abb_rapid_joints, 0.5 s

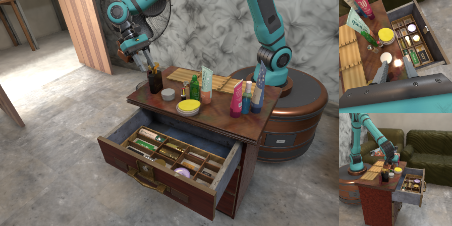R joints 21 23 93 30 83 52, 783 -158 784, -8 55 -83, 99 15 1, 41. Camera 1217 555 1152, -47 -65 -59, -77 63 -8
MoveAbsJ [20.8,23.0,92.6,29.6,83.1,51.7], vmax, fine, tool0;
g_MoveTo 41.2;

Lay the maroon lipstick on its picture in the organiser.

MoveAbsJ [35.4,28.9,91.6,40.3,97.2,42.8], vmax, fine, tool0;
